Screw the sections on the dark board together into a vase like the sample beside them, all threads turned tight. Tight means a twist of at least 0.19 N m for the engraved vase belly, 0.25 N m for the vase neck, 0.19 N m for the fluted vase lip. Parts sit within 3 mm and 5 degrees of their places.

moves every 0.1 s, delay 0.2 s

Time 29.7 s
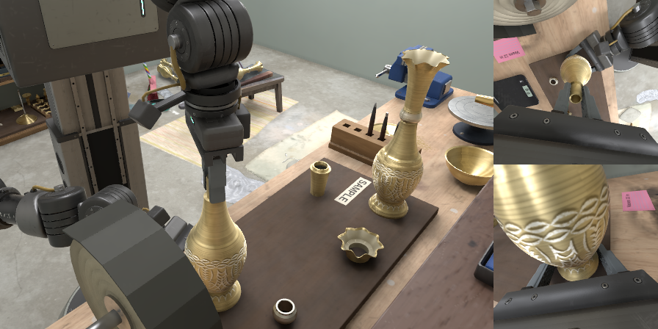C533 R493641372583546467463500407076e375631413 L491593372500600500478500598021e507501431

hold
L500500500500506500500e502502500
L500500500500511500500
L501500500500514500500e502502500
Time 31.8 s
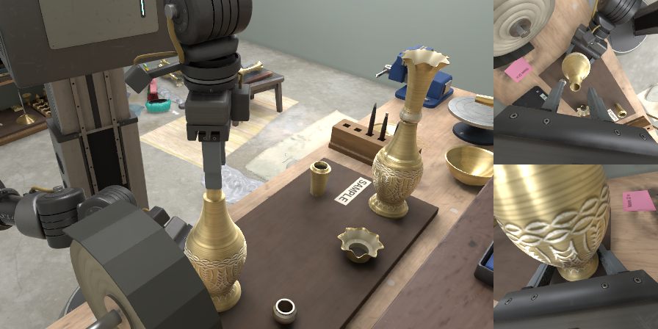C533 R493641371583545468464500407076e375632413 L492584373503600499502501600052e506496433

L521508514488452483500
L522512514484450483500
L522514514480450484500e494505495
L522521510478456490500e502506497
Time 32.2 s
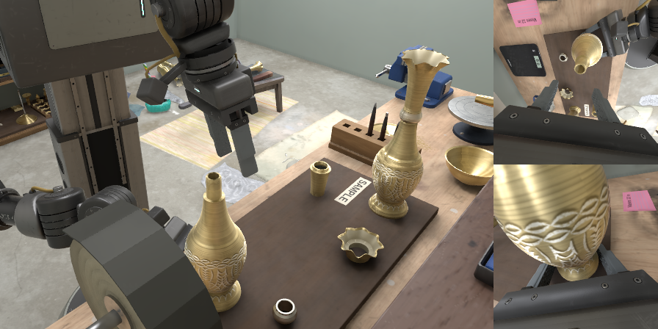C533 R493641371583545468464500407076e375632413 L501585379530595495439524576064e506496434

L522531504477465500500
L522539497479479511500e554528508
L522543492482493519500
L520542488484504522500
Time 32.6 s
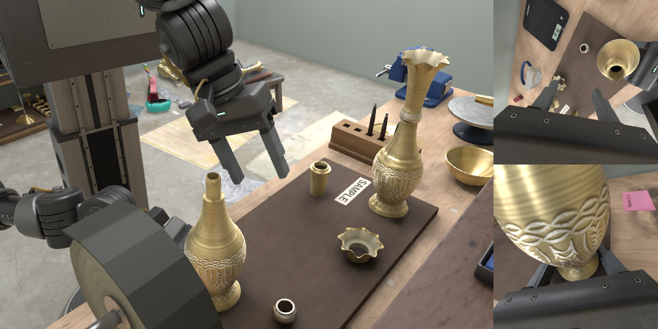C533 R493641371583545468464500407076e376631413 L508594381539591486415541532064e509498433

L516539487485510523500
L513536487486513522500
L513534487485513521500
L513533486485512519500
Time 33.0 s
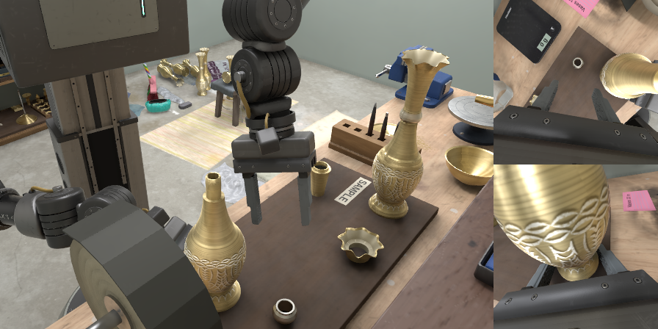C533 R493641371583546468464500407076e375631413 L516611376509593466406520529064e537513442

L512532486486511517500
L508528486488509513500
L502523487492505508500
L498517488496503504500
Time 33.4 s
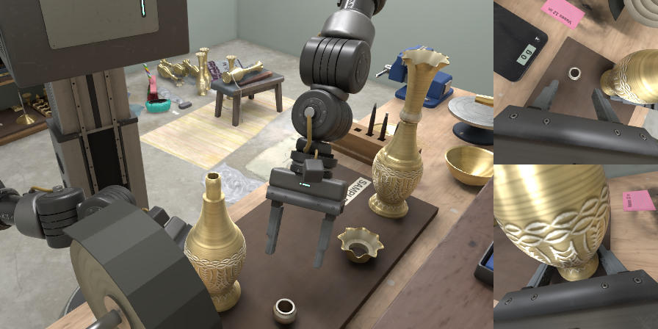C533 R493641371583546468464500407076e375631413 L521625370480584450409502541064e555533455

L496511491
L498506495
hold
hold
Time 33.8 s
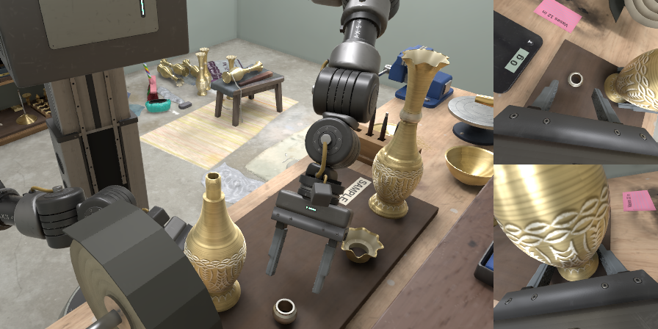C533 R493641371583546468464500407076e375631413 L520631366473581447411500545064e555543455

L500500500
hold
L500501499
L498506497
L496511493
